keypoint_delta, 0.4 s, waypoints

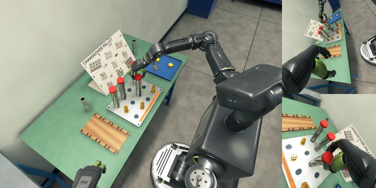R -22 754 633, -1 100 0, -100 -1 -6, 38, tips 14 19 124, 24 72 125, 7 73 124, -10 43 56, -22 42 51. L -154 641 49, 0 100 1, -10 1 -100, 52, tips 15 -14 124, 24 -80 125, 6 -80 125, -10 -40 66, -22 -39 59. Base. Camera 977, 0 83 56, 100 0 0

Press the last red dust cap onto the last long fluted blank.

R500498500493499499514501500t501500500i500499500r500500500l501500501 L499500501499500495500501504t500500499i500500500m501500501r500500500l500500500 B500500500
